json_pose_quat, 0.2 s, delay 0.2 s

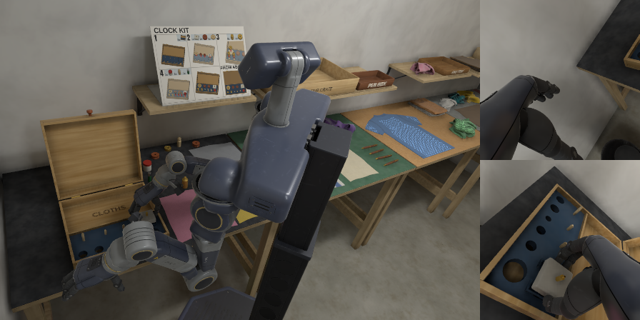R 412 12 59, 0 0 -100, 62 79 0, 48, tips 16 14 124, 24 78 125, 6 77 125, -10 43 56, -22 42 51. L 309 382 194, 0 0 -100, -91 -42 0, 96, tips 15 12 123, 21 -106 124, 4 -106 125, -13 -107 122, -28 -104 102. Base. Camera -90 742 996, 21 -78 -59, -92 -36 15
{"right": {"position": [0.412, 0.012, 0.059], "rotation": [0.001, -0.326, -0.945, 0.001], "gripper": 0.048, "thumb": [0.016, 0.014, 0.124], "index": [0.024, 0.078, 0.125], "middle": [0.006, 0.077, 0.125], "ring": [-0.010, 0.043, 0.056], "little": [-0.022, 0.042, 0.051]}, "left": {"position": [0.309, 0.382, 0.194], "rotation": [0.001, 0.843, -0.538, 0.003], "gripper": 0.096, "thumb": [0.015, 0.012, 0.123], "index": [0.021, -0.106, 0.124], "middle": [0.004, -0.106, 0.125], "ring": [-0.013, -0.107, 0.122], "little": [-0.028, -0.104, 0.102]}, "base": [0.000, 0.000, 0.000]}

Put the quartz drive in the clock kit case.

{"right": {"position": [0.414, 0.014, 0.051], "rotation": [0.001, -0.322, -0.947, 0.001], "gripper": 0.034, "thumb": [0.017, 0.029, 0.122], "index": [0.023, 0.070, 0.124], "middle": [0.006, 0.070, 0.124], "little": [-0.021, 0.042, 0.050]}}
